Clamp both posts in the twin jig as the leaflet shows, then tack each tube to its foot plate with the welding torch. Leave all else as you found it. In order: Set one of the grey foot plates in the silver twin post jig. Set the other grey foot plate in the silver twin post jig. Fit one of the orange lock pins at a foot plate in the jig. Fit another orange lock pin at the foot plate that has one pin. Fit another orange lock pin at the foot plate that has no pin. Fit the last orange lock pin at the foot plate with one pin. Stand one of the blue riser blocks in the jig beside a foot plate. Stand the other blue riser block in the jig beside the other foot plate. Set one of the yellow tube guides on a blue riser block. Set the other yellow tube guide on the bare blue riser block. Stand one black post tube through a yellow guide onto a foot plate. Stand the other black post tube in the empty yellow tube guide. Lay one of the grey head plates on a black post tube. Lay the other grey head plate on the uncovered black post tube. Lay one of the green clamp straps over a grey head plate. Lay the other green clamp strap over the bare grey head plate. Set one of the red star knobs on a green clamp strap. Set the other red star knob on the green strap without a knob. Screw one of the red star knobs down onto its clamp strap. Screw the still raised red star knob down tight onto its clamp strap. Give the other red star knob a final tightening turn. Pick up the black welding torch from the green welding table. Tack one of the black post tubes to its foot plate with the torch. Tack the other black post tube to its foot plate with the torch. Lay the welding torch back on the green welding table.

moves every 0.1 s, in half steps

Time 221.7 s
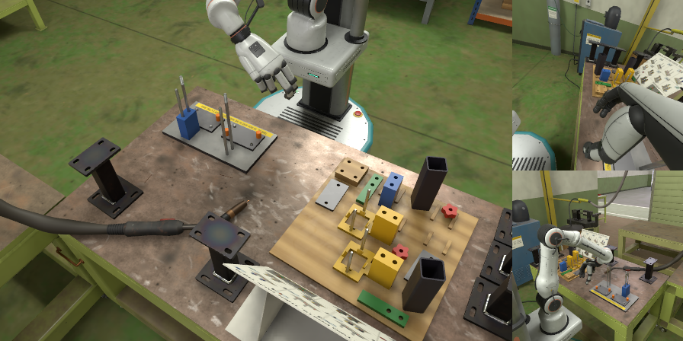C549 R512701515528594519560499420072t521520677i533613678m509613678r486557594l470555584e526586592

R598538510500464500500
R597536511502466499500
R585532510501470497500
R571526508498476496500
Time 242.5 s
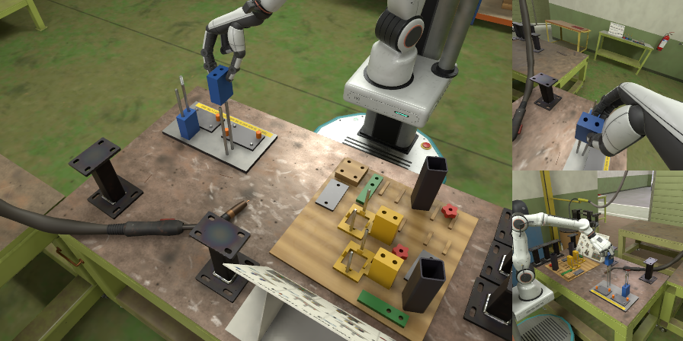C549 R468664485480593470418501557030t521540677i534591678m509591678r486561579l469560572e597585541

hold
R501504502
R501514502
R503520501
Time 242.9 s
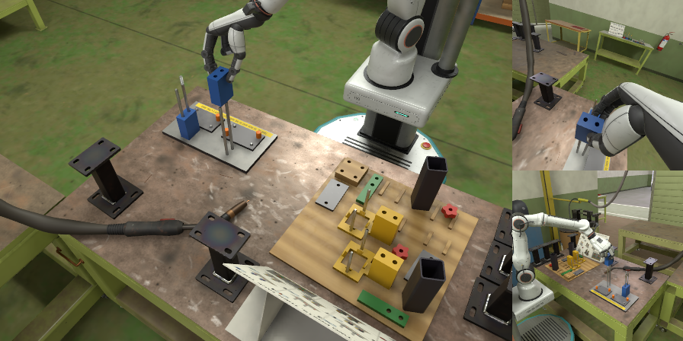C549 R468666485480593470417501556030t521540677i534591678m509591678r486561579l469560572e596585541

R503518501
R503514501
R501512502
R501510502
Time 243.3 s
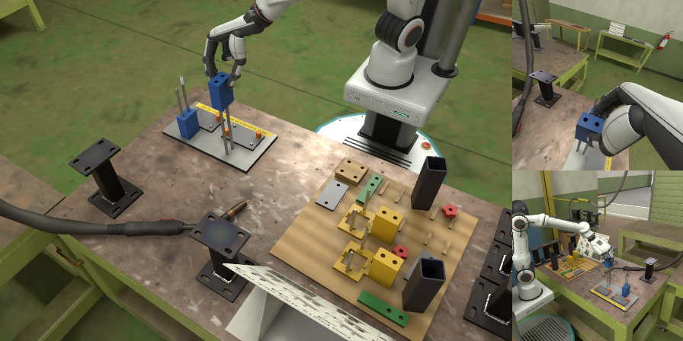C549 R468670485480593470417501556030t521540677i534591678m509591678r486561579l469560572e596586541

R501508502
R503502501
hold
hold
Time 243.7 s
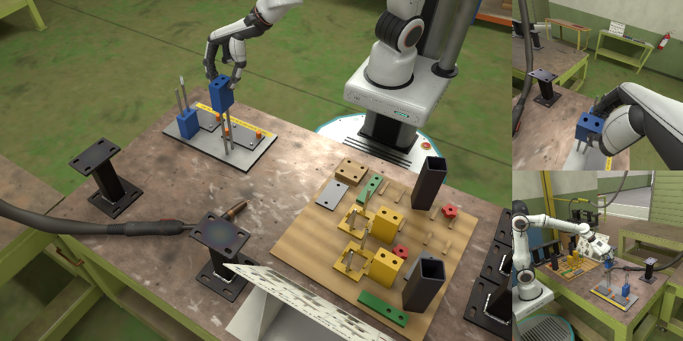C549 R468671485480593470418501557030t521540677i534591678m509591678r486561579l469560572e595586540

R501512502
R501532502
R503554501
R503564501
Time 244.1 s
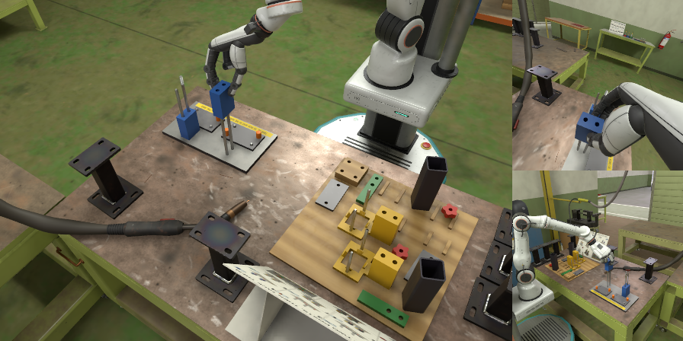C549 R468678485480593470417501556030t521540677i534591678m509591678r486561579l469560572e593586539

R503572501
R504576503
R503578501
R503578501
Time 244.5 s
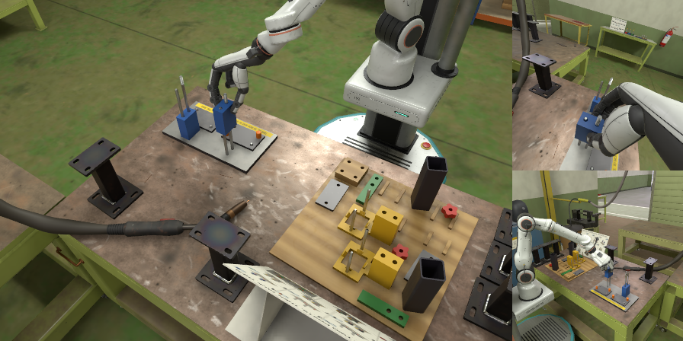C549 R468696485480593470417501556030t521540677i534591678m509591678r486561579l469560572e587587536

R503578501
R504576503
R505570502
R504558500
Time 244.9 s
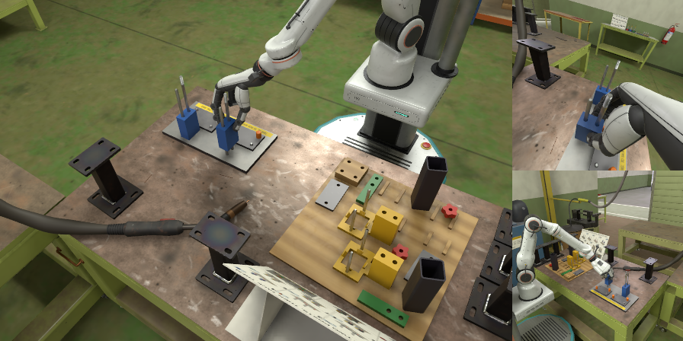C549 R468711485480593470417501556030t521540677i534591678m509591678r486561579l469560572e579590531

R503544501t504529491
R503530501
R505514502
hold
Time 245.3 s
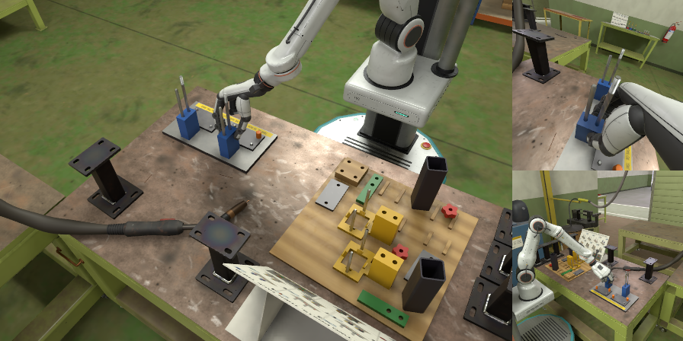C549 R468720485480593470418500557030t522540677i534591678m509592678r486561579l469560572e575592528

hold
R503500501t503523493i498487496m499489496
Rt501509498i499495499m500496499
Rt500499500i500501500m500501500
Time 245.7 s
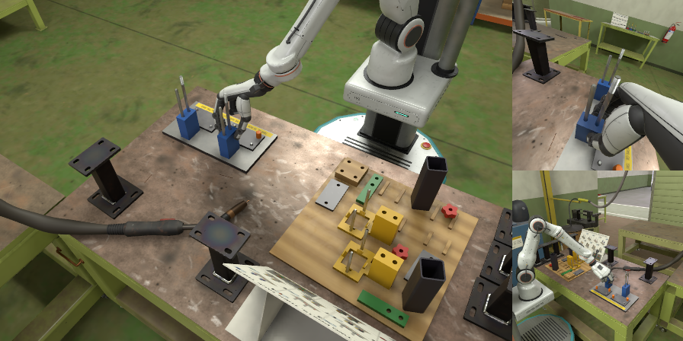C549 R468720485480593470417500556030t522540677i534592678m509592678r486561579l469560572e575592528

Rt500499500i500501500m500501500
Rt500498500i500502500m500502500
Rt500498500i500502500m500502500
Rt500495500i500505500m500504500r500499501l500499501
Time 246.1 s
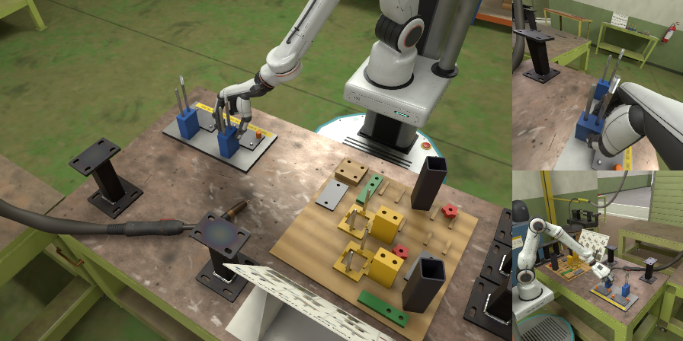C549 R468720485480593470417500556036t522537677i534595679m509595678r486561579l469560572e575592528

Rt500493500i500508500m500508500r500498506l501498505
Rt500495500i500506500m500506500r500498505l501497507
Rt500498500m500503500r500498509l502496506
Ri500500499r500500505l501498506
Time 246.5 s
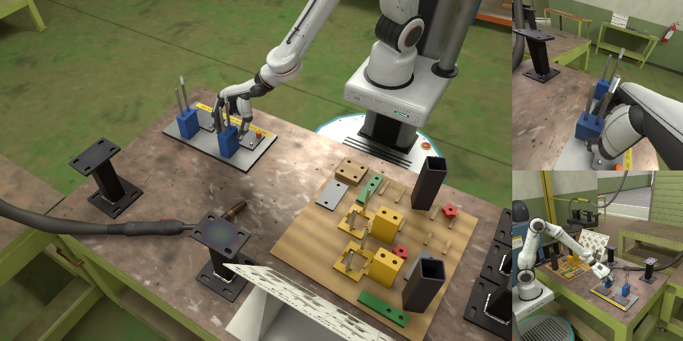C549 R468720485480593470417501557049t521532677i534602679m509602678r486559585l469557578e575592528

Rr500501505l501499506
Rr500500503
hold
Rr500499502
